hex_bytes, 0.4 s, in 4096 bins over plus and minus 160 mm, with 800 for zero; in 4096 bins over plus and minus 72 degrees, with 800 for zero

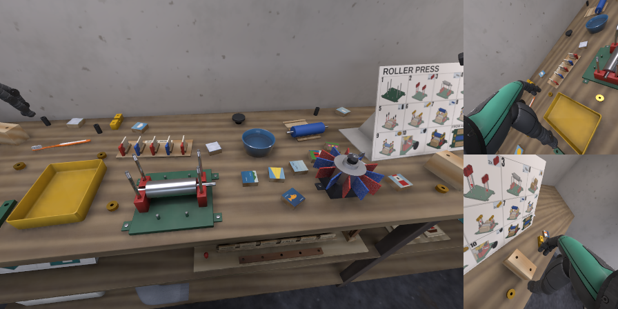R 655 274 404, 6 99 -11, 92 -2 40, 67, tips 15 6 125, 24 88 126, 6 87 126, -10 40 66, -21 40 59. L -456 211 309, 0 100 -1, -32 -1 -95, 96, tips 15 12 123, 23 -106 124, 6 -106 125, -10 -40 66, -21 -39 60. Base. Head -7 36. Camera 451, 1 67 74, 100 -1 0

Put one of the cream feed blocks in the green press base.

74B91CAB18218A189C4EA800800800800800800800800800800800800800800800800800800800800800000800800800800800800800800800800800800800800800800800800800800
